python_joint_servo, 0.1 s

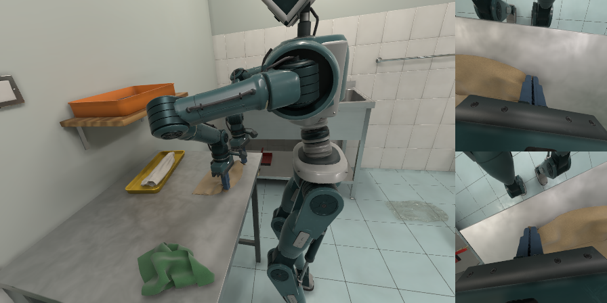R joints 82 31 -120 123 71 -63 -73, 267 -98 862, -13 4 -99, 20 98 1, 2. L joints 84 26 -124 116 70 -61 -91, 303 93 845, -5 1 -100, 14 99 0, 2. Torso joints 472. Base. Camera 66 767 1330, 28 -86 -42, -96 -26 -10
right.servo_j([1.431, 0.546, -2.101, 2.146, 1.246, -1.098, -1.269])
right.gripper.move(0.002)
left.servo_j([1.470, 0.449, -2.165, 2.031, 1.227, -1.059, -1.591])
left.gripper.move(0.002)
torso.move(0.472)
base.move(0.000, 0.000, 0.000)

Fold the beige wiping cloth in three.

right.servo_j([1.455, 0.569, -2.074, 2.117, 1.363, -1.097, -1.369])
right.gripper.move(0.001)
left.servo_j([1.496, 0.452, -2.131, 1.990, 1.367, -1.076, -1.697])
left.gripper.move(0.000)
